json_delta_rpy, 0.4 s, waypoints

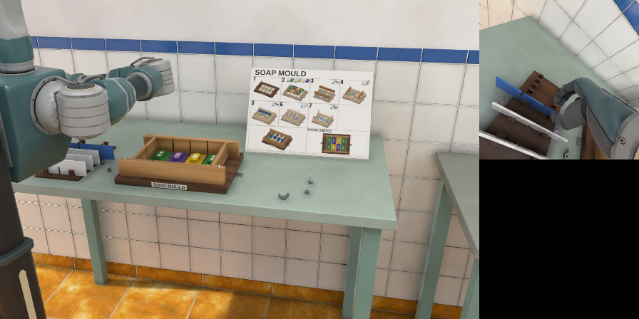R 447 248 89, -1 -1 -100, 97 25 -1, 20, tips 15 29 124, 24 64 125, 6 64 125, -10 40 66, -21 39 60. Base. Camera -636 -881 669, 81 41 -42, 45 -89 -1

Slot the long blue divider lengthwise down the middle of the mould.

{"arm": {"position": {"x": -0.2, "y": -4.0, "z": -35.6}, "rotation": {"roll": 0.3, "pitch": 0.0, "yaw": 0.4}, "thumb": {"thumb_x": 0.0, "thumb_y": 1.5, "thumb_z": 0.0}, "index": {"index_x": 0.0, "index_y": -1.5, "index_z": 0.0}, "middle": {"middle_x": 0.0, "middle_y": -1.0, "middle_z": 0.0}, "ring": {"ring_x": 0.0, "ring_y": -0.1, "ring_z": -0.5}, "little": {"little_x": 0.2, "little_y": -0.1, "little_z": 0.0}}}
